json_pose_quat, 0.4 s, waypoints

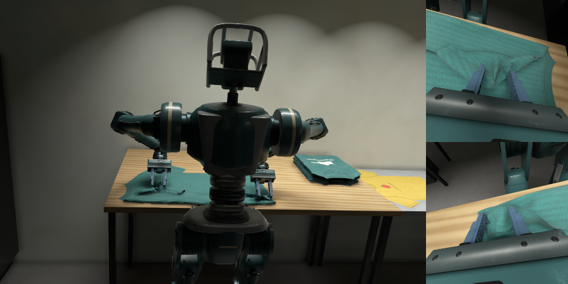R 250 -220 37, -77 -1 -64, -1 100 0, 45. L 336 264 38, -77 -1 -64, -1 100 0, 45. Base. Camera -1194 193 695, 95 -11 -28, -9 -99 7
{"right": {"position": [0.250, -0.220, 0.037], "rotation": [0.425, 0.005, -0.905, 0.003], "gripper": 0.045}, "left": {"position": [0.336, 0.264, 0.038], "rotation": [0.422, 0.006, -0.906, 0.002], "gripper": 0.045}, "base": [0.000, 0.000, 0.000]}

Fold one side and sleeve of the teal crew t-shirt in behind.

{"right": {"position": [0.276, -0.219, 0.044], "gripper": 0.048}, "left": {"position": [0.363, 0.264, 0.046], "gripper": 0.048}}
